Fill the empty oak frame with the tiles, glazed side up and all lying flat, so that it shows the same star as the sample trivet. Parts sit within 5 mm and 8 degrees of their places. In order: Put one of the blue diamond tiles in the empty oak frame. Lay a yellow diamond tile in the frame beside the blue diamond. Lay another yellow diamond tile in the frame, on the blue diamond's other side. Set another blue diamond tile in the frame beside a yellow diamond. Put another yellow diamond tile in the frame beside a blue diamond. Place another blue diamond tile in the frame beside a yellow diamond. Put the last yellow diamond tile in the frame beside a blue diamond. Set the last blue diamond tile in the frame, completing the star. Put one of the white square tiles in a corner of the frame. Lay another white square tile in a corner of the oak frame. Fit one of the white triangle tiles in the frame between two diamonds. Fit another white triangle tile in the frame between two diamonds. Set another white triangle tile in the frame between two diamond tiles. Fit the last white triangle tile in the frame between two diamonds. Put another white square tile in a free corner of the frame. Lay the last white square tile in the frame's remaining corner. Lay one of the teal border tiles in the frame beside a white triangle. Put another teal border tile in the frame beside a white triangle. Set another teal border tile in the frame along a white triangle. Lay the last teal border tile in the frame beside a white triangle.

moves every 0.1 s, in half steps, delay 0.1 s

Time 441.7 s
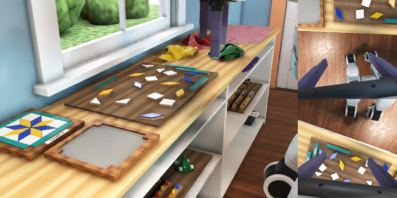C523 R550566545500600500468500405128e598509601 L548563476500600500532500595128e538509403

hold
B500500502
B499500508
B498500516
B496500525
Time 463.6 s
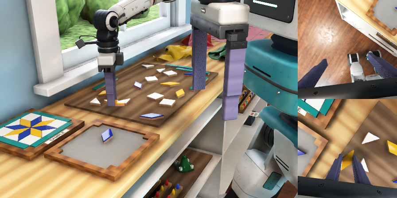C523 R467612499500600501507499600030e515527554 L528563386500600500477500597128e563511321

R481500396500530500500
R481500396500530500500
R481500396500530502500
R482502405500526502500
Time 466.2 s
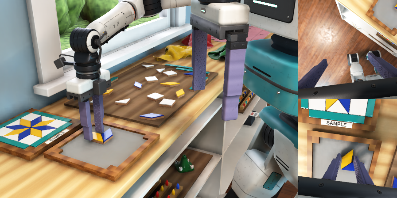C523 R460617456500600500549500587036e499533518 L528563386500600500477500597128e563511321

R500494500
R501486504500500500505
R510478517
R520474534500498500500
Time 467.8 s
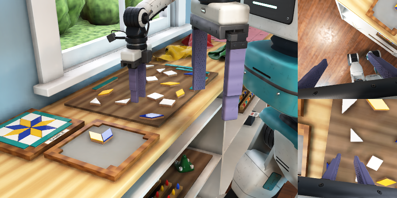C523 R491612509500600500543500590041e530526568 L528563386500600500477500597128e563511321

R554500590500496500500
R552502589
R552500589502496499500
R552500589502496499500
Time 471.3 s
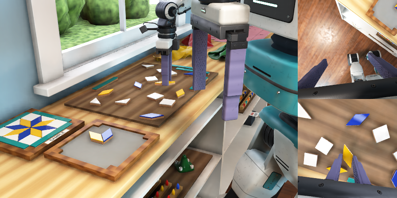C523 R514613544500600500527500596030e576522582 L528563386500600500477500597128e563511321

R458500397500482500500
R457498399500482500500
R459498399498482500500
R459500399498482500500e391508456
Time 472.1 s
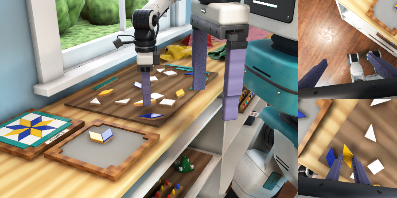C523 R495613499501600501500499600030e528527566 L528563386500600500477500597128e563511321

R457500399500482502500
R457500399500482502500
R460500397498482501500e440502409
R459500399498482501500
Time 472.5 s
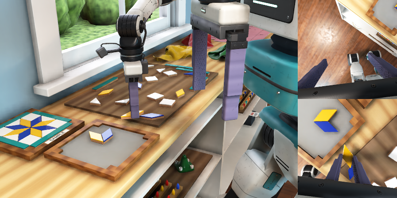C523 R486613476501600501487499599030e511529548 L528563386500600500477500597128e563511321

R463500408500484502500
R468504420500486502500
R475510442498488501500
R484512465
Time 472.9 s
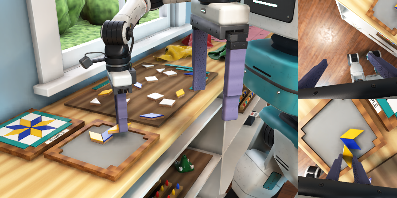C523 R479613457500600501475499597030e501530528 L528563386500600500477500597128e563511321

R492508484500498502500
hold
hold
hold
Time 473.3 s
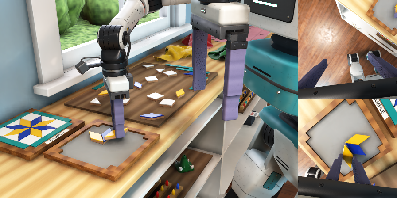C523 R477615454500600500473500596030e500531523 L528563386500600500477500597128e563511321

R500504500
R500508500
R500512500
R500514500
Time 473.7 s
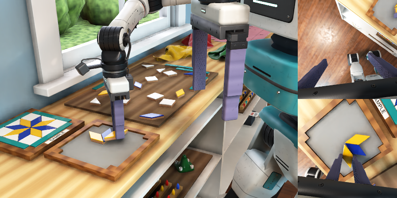C523 R477616454500600500473500596030e500532523 L528563386500600500477500597128e563511321

R500512500
R500508500
hold
hold
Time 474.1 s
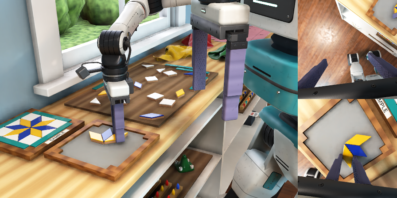C523 R477618454500600500473500596030e500533523 L528563386500600500477500597128e563511321

hold
R500500500500500500510
R500500500500500500506
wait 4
R500494500
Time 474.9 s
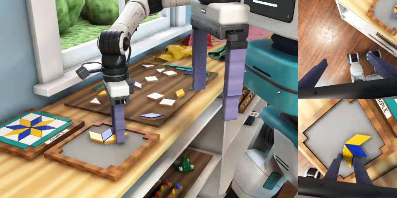C523 R477618454500600500473500596036e500533523 L528563386500600500477500597128e563511321

R500486500
R505478512500500500505
R516472529
R525474549
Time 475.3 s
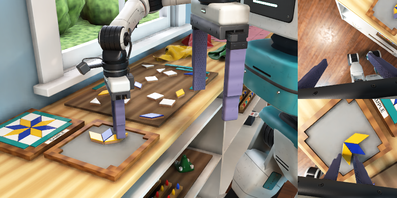C523 R478615455500600500473500596036e500531524 L528563386500600500477500597128e563511321

R534484570500498498500
R542494587500496498500
R547498594
R548500597e554486590
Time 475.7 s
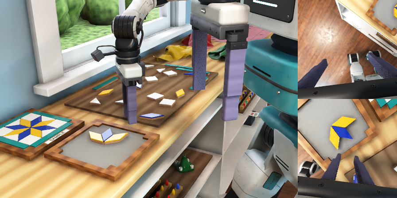C523 R486611472500600500471500596041e506529539 L528563386500600500477500597128e563511321

R548502598500498498500
R548500597
R548500597500498498500
R548500598
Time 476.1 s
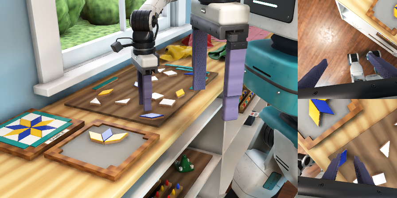C523 R496611493500600499470501596041e520527560 L528563386500600500477500597128e563511321

R548500598502498499500
R548500598
R548502598500498500500
R550502599500498500500
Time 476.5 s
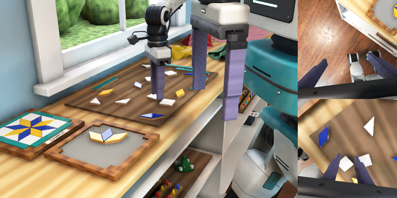C523 R507611515500600500469500595041e542526575 L528563386500600500477500597128e563511321

R548500597
R546498598502498499500e619490519
R548500598502496499500e619492509
R548500598e616490498
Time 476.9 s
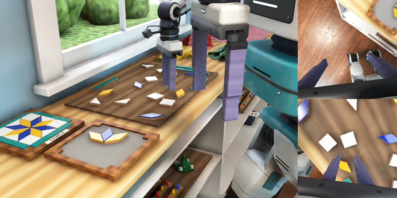C523 R517611536500600500467500594041e570523582 L528563386500600500477500597128e563511321

R548500598500498500500e606486487
R548502597e593484482
R548500597500498498500e581486479
R548500598e574490477
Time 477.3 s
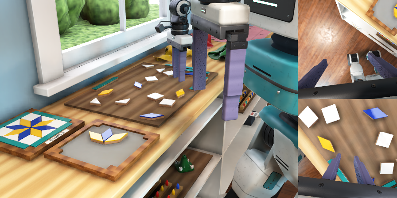C523 R528612558500600499466501594041e594520580 L528563386500600500477500597128e563510321

R548500598502498500500
R545502594502496500500
R541506584
R533510568e523502489
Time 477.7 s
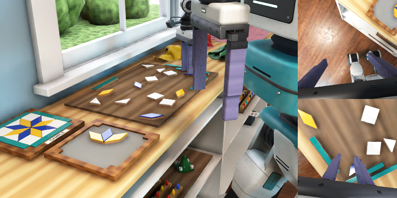C523 R538612579500600500464500593041e608518575 L528563386500600500477500597128e563511321

R523516547
R512514526
R506508510
hold
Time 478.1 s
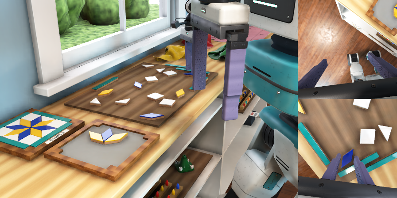C523 R543615588500600500464500593041e611518573 L528563386500600500477500597128e563511321

hold
hold
R500510500
R500520500
R498520500
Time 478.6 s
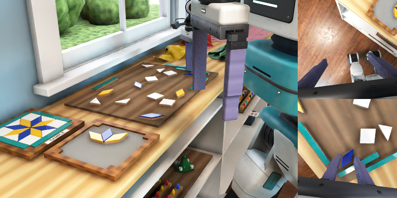C523 R543616588500600500464500593041e610518573 L528563386500600500477500597128e563511321

R500512500
R500506500
hold
hold
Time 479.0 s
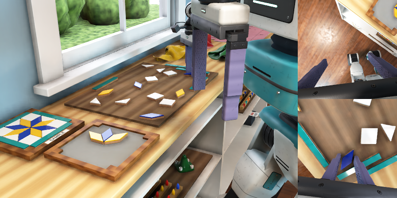C523 R543619588500600500464500593041e609519574 L528563386500600500477500597128e563511321

R500500500500498500484
hold
hold
hold
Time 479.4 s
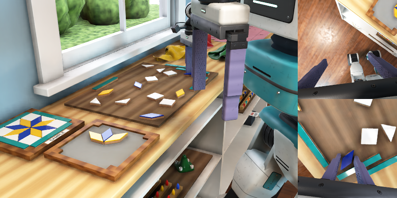C523 R543619588500600500463500593041e609519574 L528563386500600500477500597128e563511321

hold
hold
R500496498
R500486498500500500494
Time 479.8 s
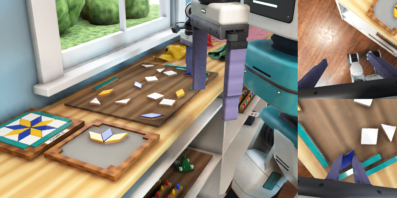C523 R543619588500600500463500593030e609519574 L528563386500600500477500597128e563511321

R499474498
R489472485e502498499
R478476466500502500500e491502504
R464486446e477502511
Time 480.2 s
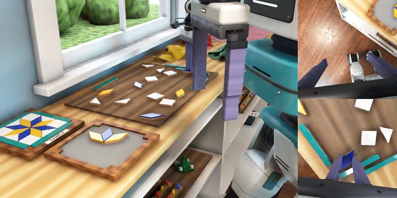C523 R541614585500600500463500593030e610518574 L528563386500600500477500597128e563511321

R456496429e461506517
R448500419500502500500e453508521
R446500412e438508524
R446500410498502500500e428510523
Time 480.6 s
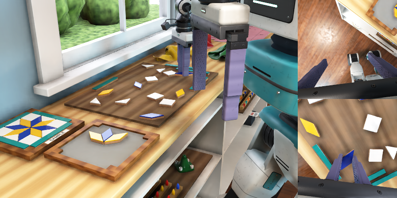C523 R531612569500600501465499594030e603519577 L528563386500600500477500597128e563511321

R446500412e425516520
R446500412
R444498412500502500500
R444498412
